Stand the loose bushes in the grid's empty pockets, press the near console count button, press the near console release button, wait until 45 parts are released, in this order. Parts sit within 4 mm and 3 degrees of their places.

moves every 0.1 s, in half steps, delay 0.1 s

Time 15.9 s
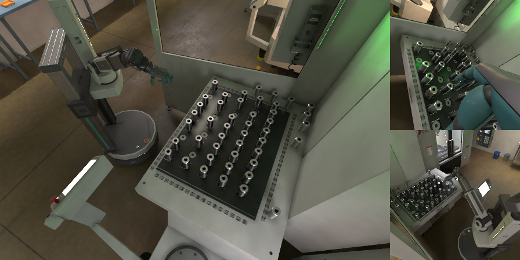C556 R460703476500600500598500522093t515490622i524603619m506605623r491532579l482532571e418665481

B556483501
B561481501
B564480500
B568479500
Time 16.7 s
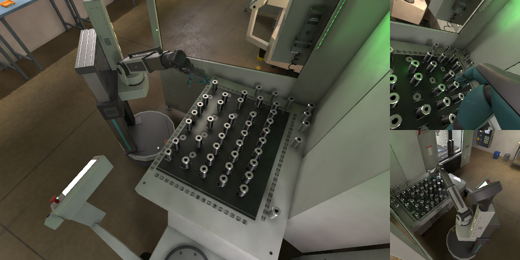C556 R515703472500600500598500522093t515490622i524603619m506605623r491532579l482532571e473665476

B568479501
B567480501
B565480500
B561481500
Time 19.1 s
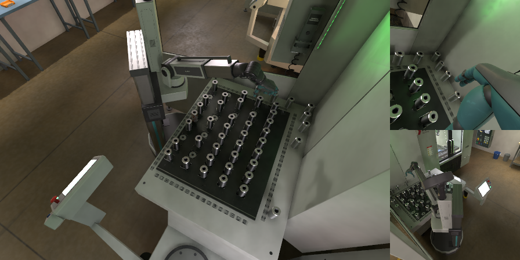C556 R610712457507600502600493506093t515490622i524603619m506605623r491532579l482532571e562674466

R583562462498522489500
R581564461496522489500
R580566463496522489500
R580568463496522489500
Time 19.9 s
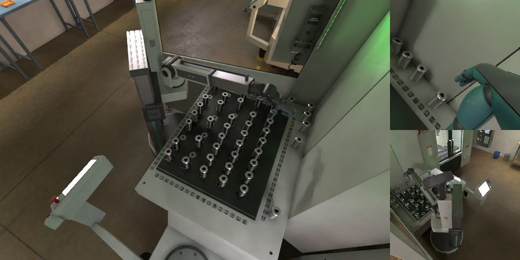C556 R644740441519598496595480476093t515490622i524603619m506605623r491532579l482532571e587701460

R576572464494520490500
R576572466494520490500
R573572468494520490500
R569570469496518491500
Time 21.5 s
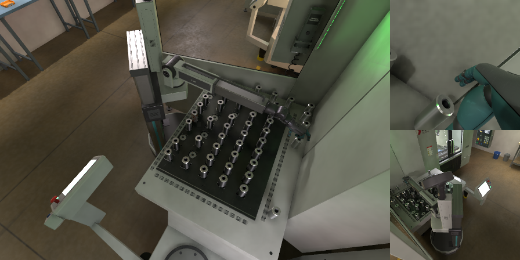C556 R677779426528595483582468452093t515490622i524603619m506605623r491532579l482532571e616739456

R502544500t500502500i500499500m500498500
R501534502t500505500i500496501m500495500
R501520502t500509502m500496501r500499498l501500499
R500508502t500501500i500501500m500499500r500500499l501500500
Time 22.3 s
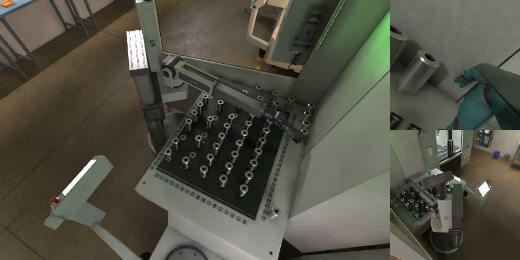C556 R677790426528595483582468452090t515495622i524600620m506601623r491531578l482532570e616749456

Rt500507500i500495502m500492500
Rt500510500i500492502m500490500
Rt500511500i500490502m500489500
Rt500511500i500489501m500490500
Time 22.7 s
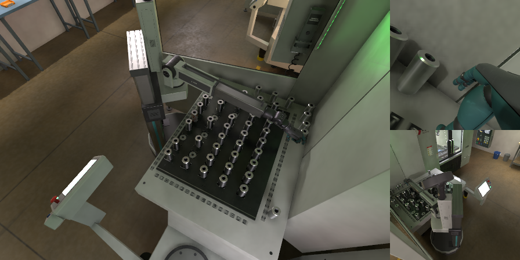C556 R677790426528595483582468452074t515503622i524593622m506591623r491532578l482532571e616749456

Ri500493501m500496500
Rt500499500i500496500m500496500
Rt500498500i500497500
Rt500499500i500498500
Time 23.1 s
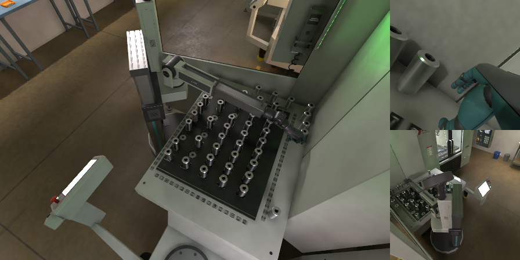C556 R677790426528595483582468452059t515510622i524584623m506584623r491532578l482532571e616749456

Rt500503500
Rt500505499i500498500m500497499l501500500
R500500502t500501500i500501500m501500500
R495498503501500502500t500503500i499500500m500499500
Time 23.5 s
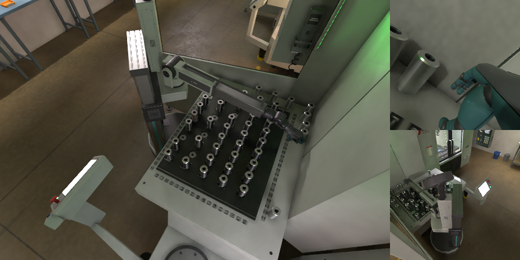C556 R677790426528595483582468452053t515513622i524582623m506581623r491532578l482532570e616749456

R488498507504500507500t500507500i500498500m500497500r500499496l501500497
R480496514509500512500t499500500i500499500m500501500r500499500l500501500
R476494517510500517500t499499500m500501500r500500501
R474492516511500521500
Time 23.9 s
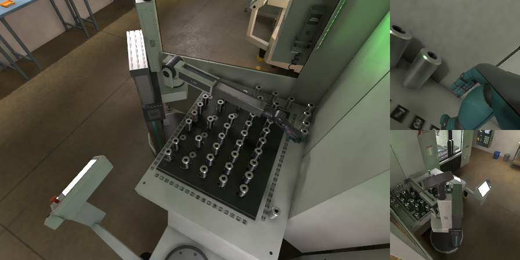C556 R673790428522597488583475451050t515516622i523581623m506581623r491531577l482532569e616747456

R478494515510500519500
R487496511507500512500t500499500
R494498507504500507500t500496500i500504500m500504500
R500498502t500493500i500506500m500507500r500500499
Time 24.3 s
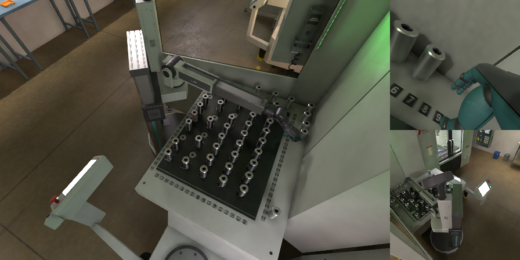C556 R669789430511599494585487450053t515514622i524582623m506582623r491531579l482533570e616741456

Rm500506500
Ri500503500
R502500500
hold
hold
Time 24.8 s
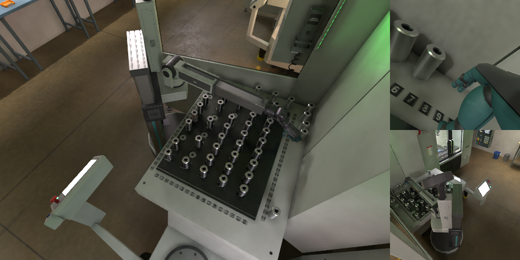C556 R669789430510599494586488449066t515507622i524588623m506588623r491531578l482533570e616741456

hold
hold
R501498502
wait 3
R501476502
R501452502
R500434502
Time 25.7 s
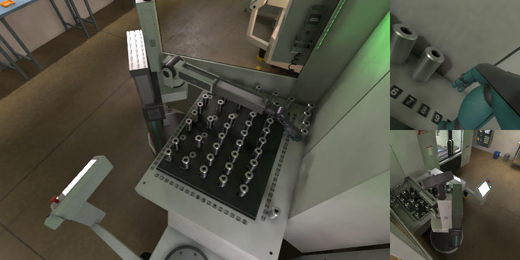C556 R669785430510599494586488449066t515507622i524588623m506588623r491531578l482533570e616739456

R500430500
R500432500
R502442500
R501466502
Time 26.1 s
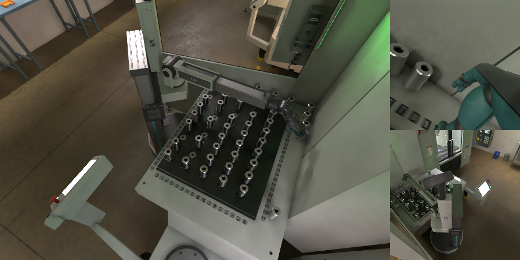C556 R669771430510599494586488449066t515507622i524588623m506588623r491531578l482533570e616727456

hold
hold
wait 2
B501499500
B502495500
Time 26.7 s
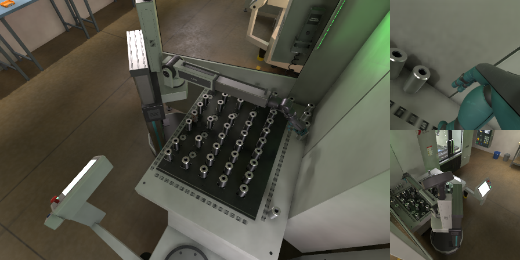C556 R669768430510599494586488449066t515507622i524588623m506588623r491531578l482533570e616723456

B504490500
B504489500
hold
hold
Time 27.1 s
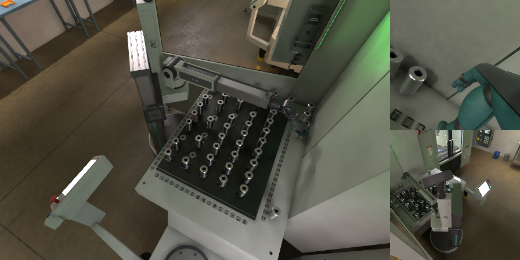C556 R671769427510599494586488449066t515507622i524588623m506588623r491531578l482533570e618723453

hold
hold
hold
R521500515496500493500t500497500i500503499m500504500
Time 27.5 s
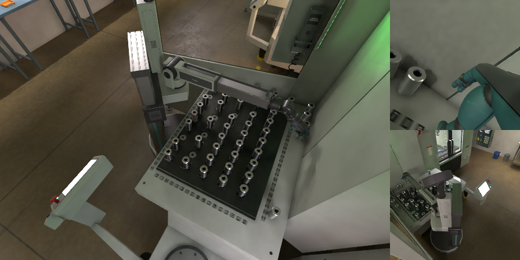C556 R671768427510599494586488450066t515507622i524588623m506588623r491531578l482533570e618723453

R542500532491500486500t500493500i500507499m500507500
R557500546488500481500t500490500i500509498m500510500
R562500550487500478500t500489500i500510497m500511500
R561506547487500478500t500490500i500509497m500510500
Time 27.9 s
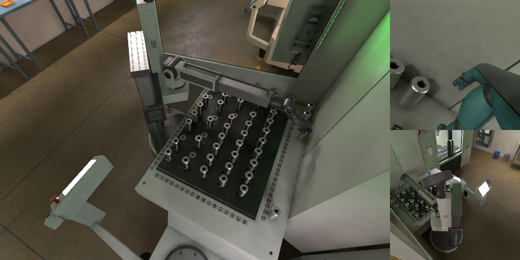C556 R678768432518598489584479450078t515501622i524594622m506595623r491531578l482533570e622726460

R552512541488498481500
R538516531491498486500
R523520518494500490500
R512516509
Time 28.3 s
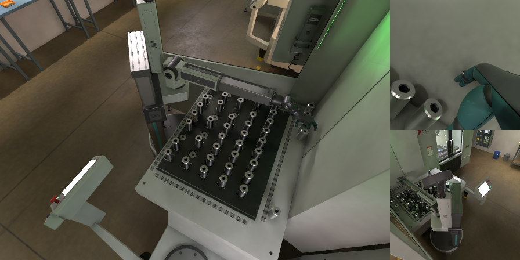C556 R690770441531593481581464453093t514491622i524603619m506604623r491531578l482533570e627733469

R505506505499500498500
hold
hold
R500518500
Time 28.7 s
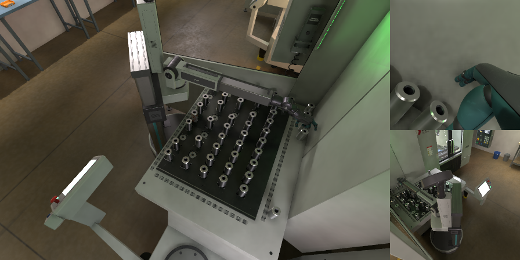C556 R691772442534592480580461454093t514491622i524603619m506604623r491531578l482533570e627736471

R500538500
R500552500
R500558500
R502552500
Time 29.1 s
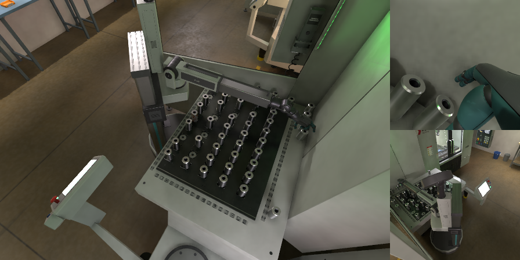C556 R691779442534592480580461454093t514491622i524603619m506604623r491531578l482533570e627742471

R502544500t501501500i500499501m500499500
R501530502t501504500i500496501m500496500
R500522502t500509501r500500499l501500500
Rt500501500i500499500m500499500r499500500l500500501
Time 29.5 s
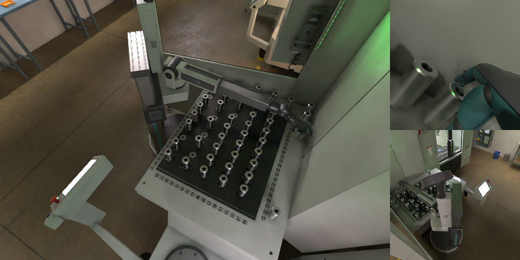C556 R691789442534592480580461454093t515492622i524602620m506603623r491531578l482533570e627751471

R500502500t499500500i500503499m500500499r499500500
Rt500509501i500497501m500495501r500499497l501499499
Rt501521501i499492503m500489501r501499496l502499496
Rt502533499i499485504m500483501r501499496
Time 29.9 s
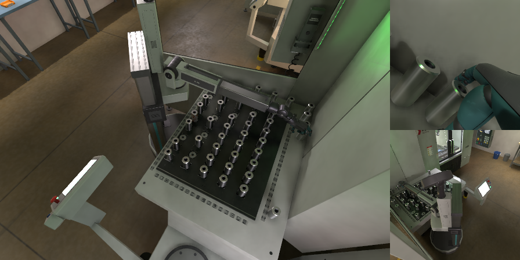C556 R691790442534592480580461454089t515497623i524602619m506601623r491531578l481532570e627752471

Rt501528497i499485503m500485500r500499496l502499496
Rt501523494i499480503m500483497r500499496l501499496
Rt501518493i499480502m500485496r500499496
Rt501520493i499479502m500484497r500499496l501500496
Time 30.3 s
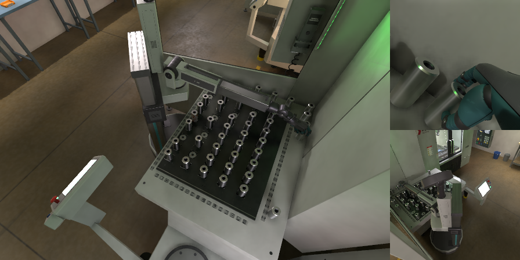C556 R691789441534592480579461454052t516523622i524594622m506586624r492530573l483531565e628751470

R495504505501500502500t502522493m500487498r500499496l501500496
R490504508503500505500r500499496
R481504512507500512500t502520493i498483501m500490498r500499496l500500497
R474504516510500519500t502517494r500499496
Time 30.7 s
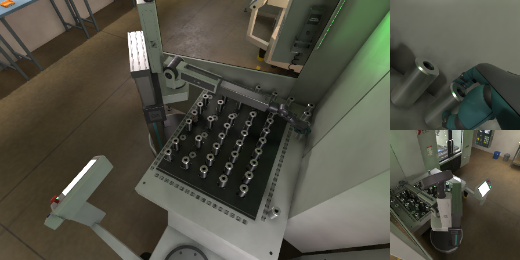C556 R690789442533593481580462453048t516524622i525592622m506583623r492529569l484530560e627750471

R469506519513500524500t501513495i498484501r500500496l500501498
R468502521514500526500t501510497i499491501m500491499
R470496522516500526500t501505498i499498500m500493499
R473496520515500524500t500500499i499500500m500495500r500501497
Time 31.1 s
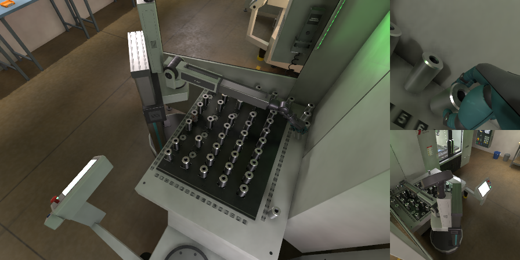C556 R684789446518598489584479451042t516526621i524584623m506583622r492528565l483531557e626744471

R480498514512500519500t500496501i499502500m501498500
R488496507507500514500t500496501i500502500m501499500r500500499
R497496503504500507500t500500501i501500500m500500499
R502498500t500503499i500498500r500499501
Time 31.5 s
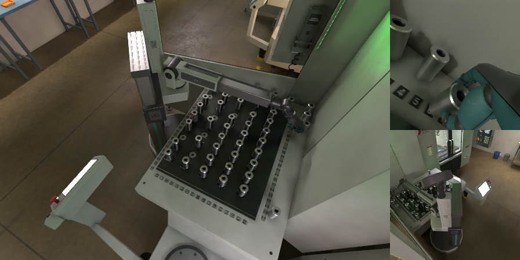C556 R679789449505600497586495450048t516522621i523587623m506583623r492529564l483531556e628739470

Rt500502499i500498500m499501500
Ri500499500
Rt500499500i500500501m500501500
Rt500497500i500502500m500503500
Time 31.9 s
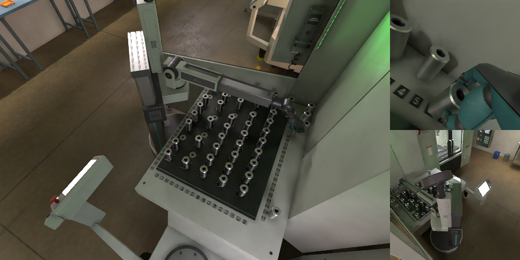C556 R679789449503600498586496450047t516524621i524587623m505585622r492528565l483531557e629738470

Rt500490501i500505499m500506500r500500503l500499504
Rt499486501i499506498m501505500r499501506l500500504
Rt499490501i499501499m501499500r499503511l499501513
R502500499499500498500t499496501i500502500m501495501r499503510
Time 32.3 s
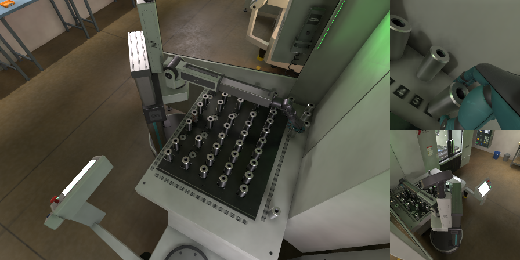C556 R679789449503600498586496450064t516513622i524594622m506590622r492528570l483531560e629738470

R509500496497500495500t499501500
R511500496497500495500t500503500m500495500
R509500496497500497500i500489502m500498500
R505500497497500497500t500496500i500495501
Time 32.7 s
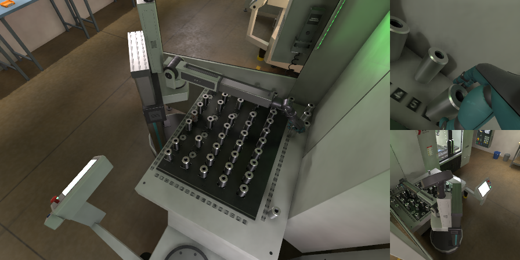C556 R681789448506600497586493450062t515513622i524596622m506584623r491531578l482532570e629739470

Rt500498500i500499500m500498500
Rt500500501i500501500
Rt500502500i500496500m500498500
Rt500503500i500491501m500495500
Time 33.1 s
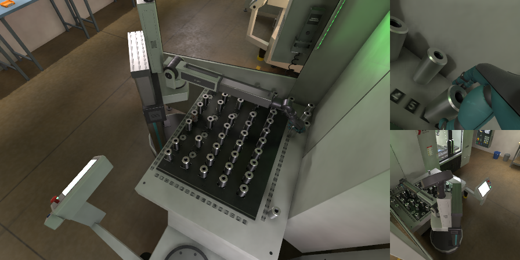C556 R681789447507600495586492450060t515511622i524591622m506582623r491531578l482532570e629740470

Rt500503500m500495500
Rt500502500i500494500m500495500
Rm500495500
Rt500501500m500495500
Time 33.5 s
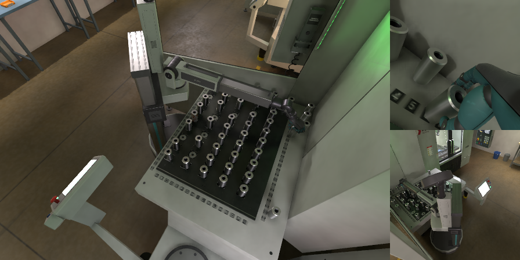C556 R681789447507600495586492450049t515515622i524581623m506577623r491531578l482532570e629740470

Rt500502500i500496500m500500499
Rt500503500i500495500
Rt500504500i500495500
Ri500499500
Rt500502499i499498500m500499500
Rt501515496i499491499m500492498r500499497l501500498
Rt502527492i498484498m499486497r500499496l501499496
Rt503531489i498482497m499484495r500499496l502499496
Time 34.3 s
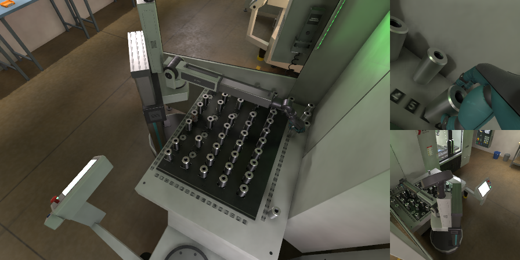C556 R681789447507600496586492450042t515519622i524577623m506576622r491531577l482532569e629740470

Rr500499496l502499496
Rt503532489i498481497m500484495r500499496l502500496
Rr500499496l501499496
Rr500499496l501499496
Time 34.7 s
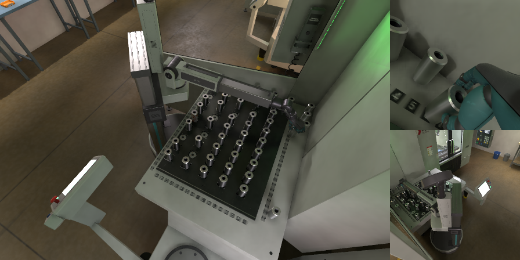C556 R681789447507600496586492450041t515520622i523576623m506575622r492530573l484531563e629740470

Rt503527492i499484498m500486497r500499496l500500496
Rt502522494i499487498m500489498r500499496
R500486502m500489497r500499496
R501470502r500500496l500501498
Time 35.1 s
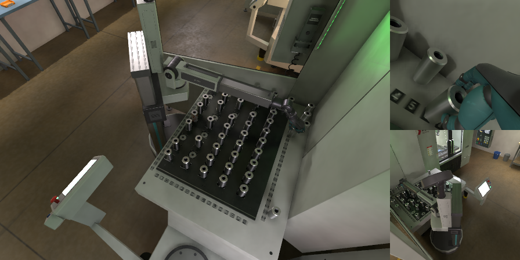C556 R681789447507600496586492450041t515519622i524576623m506575623r492528569l484530559e629740470

R501444502t503526492i498486498m500488496r500500496
R500412502t503530490i498484497m500487496
R491394504500502500500t504533488i498482497m500487496r500500497
R481400510500508500500t503525490i499484497m500488497
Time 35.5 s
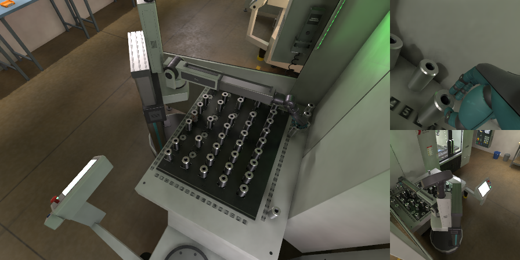C556 R681775447507600495586492450011t516538617i522564621m506564619r492528565l483531556e629731470

R460424521500518500500t501510497i499490498m500491498
R441450531502526500500t497480511i502511503m500508505r499503513l499501515
R456474522501520502500t497483510i501508502m500508505
Rt498489507i501504502m500504504
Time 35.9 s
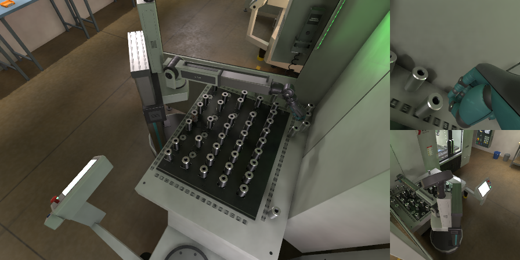C556 R672761452507600495578492438004t516542618i523562622m506561621r491529572l483531563e622716476

R502502500500500502500t499502502
Rt500506500i500496500m500496500
Rt500505500i500495499m500495500
Rt500505500i500495499
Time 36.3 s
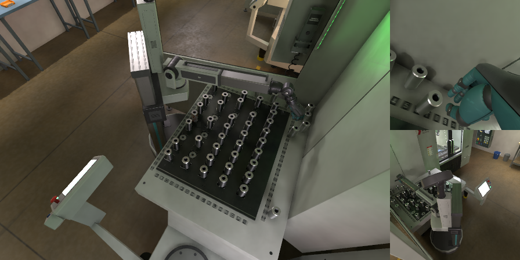C556 R671761452506600495578493438007t515539622i523562623m506560623r491532579l482532570e621715478

Rm500496500
Rt500503500i500499500m500495500
R504500499500498500500t500493500i500502500m500503500
R518500492499490498500t500489500i500505501m500508500
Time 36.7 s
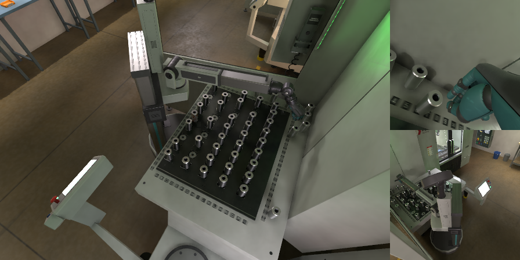C556 R671761452506600495578493438000t515543622i523558622m506555623r491532579l482532570e621715478

R532504485497482495500t500486500i500508501m500512500
R534526485497480493500t500487500i500510501m500512500
R529548488497482495500t500488500i500510500m500511500
R516554493t500488500i500510500m500511500
